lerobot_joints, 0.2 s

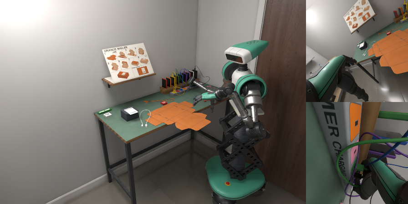R joints 16 16 40 91 -49 -72 -11, 297 -712 893, -65 -54 -53, 64 -77 1, 3, tips 15 34 105, 19 59 109, 6 45 63, -10 43 56, -22 42 51. L joints 7 48 45 132 85 -96 -6, 369 342 1129, 24 -13 -96, -84 46 -27, 96, tips 15 12 123, 21 -106 124, 4 -106 125, -13 -107 122, -28 -104 102. Torso joints 273. Base. Camera 599 1631 1763, 7 -91 -42, -100 -6 -4
{"right_j1.pos": 16.0, "right_j2.pos": 16.4, "right_j3.pos": 39.9, "right_j4.pos": 90.5, "right_j5.pos": -48.8, "right_j6.pos": -71.6, "right_j7.pos": -11.3, "right_grip.pos": 3, "right_thumb_x.pos": 15.1, "right_thumb_y.pos": 34.4, "right_thumb_z.pos": 105.5, "right_index_x.pos": 19.0, "right_index_y.pos": 59.4, "right_index_z.pos": 109.2, "right_middle_x.pos": 6.5, "right_middle_y.pos": 44.7, "right_middle_z.pos": 62.8, "right_ring_x.pos": -10.0, "right_ring_y.pos": 43.4, "right_ring_z.pos": 55.5, "right_little_x.pos": -21.9, "right_little_y.pos": 42.0, "right_little_z.pos": 50.7, "left_j1.pos": 7.2, "left_j2.pos": 47.6, "left_j3.pos": 44.6, "left_j4.pos": 132.2, "left_j5.pos": 85.0, "left_j6.pos": -96.4, "left_j7.pos": -6.4, "left_grip.pos": 100, "left_thumb_x.pos": 15.1, "left_thumb_y.pos": 12.0, "left_thumb_z.pos": 123.1, "left_index_x.pos": 21.1, "left_index_y.pos": -105.7, "left_index_z.pos": 124.2, "left_middle_x.pos": 4.0, "left_middle_y.pos": -106.2, "left_middle_z.pos": 125.3, "left_ring_x.pos": -12.5, "left_ring_y.pos": -106.9, "left_ring_z.pos": 121.5, "left_little_x.pos": -28.1, "left_little_y.pos": -104.4, "left_little_z.pos": 102.2, "t1.pos": 273.3, "forward.pos": 0.0, "left.pos": 0.0, "turn_left.pos": 0.0}

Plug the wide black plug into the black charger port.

{"right_j1.pos": 16.0, "right_j2.pos": 16.4, "right_j3.pos": 40.0, "right_j4.pos": 90.3, "right_j5.pos": -48.6, "right_j6.pos": -71.6, "right_j7.pos": -11.4, "right_grip.pos": 0, "right_thumb_x.pos": 18.3, "right_thumb_y.pos": 44.4, "right_thumb_z.pos": 100.4, "right_index_x.pos": 21.0, "right_index_y.pos": 45.3, "right_index_z.pos": 101.0, "right_middle_x.pos": 6.5, "right_middle_y.pos": 44.7, "right_middle_z.pos": 63.0, "right_ring_x.pos": -10.4, "right_ring_y.pos": 43.0, "right_ring_z.pos": 55.7, "right_little_x.pos": -21.5, "right_little_y.pos": 41.9, "right_little_z.pos": 50.7, "left_j1.pos": 7.3, "left_j2.pos": 47.7, "left_j3.pos": 44.4, "left_j4.pos": 132.2, "left_j5.pos": 84.9, "left_j6.pos": -96.3, "left_j7.pos": -6.3, "left_grip.pos": 100, "left_thumb_x.pos": 15.0, "left_thumb_y.pos": 12.0, "left_thumb_z.pos": 123.1, "left_index_x.pos": 21.1, "left_index_y.pos": -105.7, "left_index_z.pos": 124.2, "left_middle_x.pos": 4.0, "left_middle_y.pos": -106.2, "left_middle_z.pos": 125.3, "left_ring_x.pos": -12.6, "left_ring_y.pos": -106.9, "left_ring_z.pos": 121.5, "left_little_x.pos": -28.2, "left_little_y.pos": -104.4, "left_little_z.pos": 102.2, "t1.pos": 273.2, "forward.pos": 0.0, "left.pos": -0.1, "turn_left.pos": 0.0}
